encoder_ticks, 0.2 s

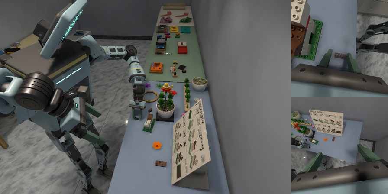R joints -13 142 35 89 -31 56 -24, 528 -245 1323, 41 41 -82, 71 -70 0, 110. L joints 56 71 -85 114 -104 40 -39, 322 275 803, 9 -43 -90, -98 -20 0, 47. Torso joints 501. Base. Camera 855 -510 1753, -39 67 -63, 88 47 -3
1894,3660,2441,3061,1694,2683,1776,110,2682,2853,1080,3350,866,2504,1601,47,501,0,0,2048

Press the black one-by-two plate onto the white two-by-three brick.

1892,3661,2440,3061,1694,2683,1775,110,2675,2846,1077,3341,861,2497,1600,47,501,0,0,2048
